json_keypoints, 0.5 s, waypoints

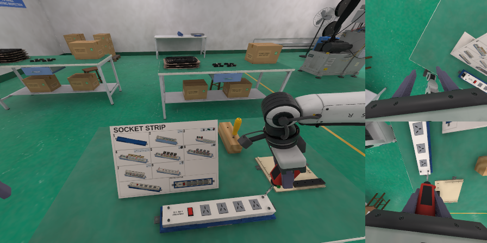R 297 -379 1000, -17 -38 -91, 92 -39 0, 42. L 350 340 1108, 0 0 -100, 51 -86 0, 67. Base. Camera 154 -21 1391, 77 -19 -61, -24 -97 0
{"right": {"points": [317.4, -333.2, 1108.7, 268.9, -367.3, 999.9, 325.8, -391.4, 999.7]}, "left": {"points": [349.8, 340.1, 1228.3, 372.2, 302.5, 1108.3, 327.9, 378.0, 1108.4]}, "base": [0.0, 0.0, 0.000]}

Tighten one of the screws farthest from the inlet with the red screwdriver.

{"right": {"points": [318.4, -331.4, 1093.0, 274.2, -368.1, 984.5, 321.6, -388.7, 984.5]}, "left": {"points": [349.8, 340.3, 1228.3, 372.1, 302.7, 1108.3, 327.8, 378.1, 1108.3]}}
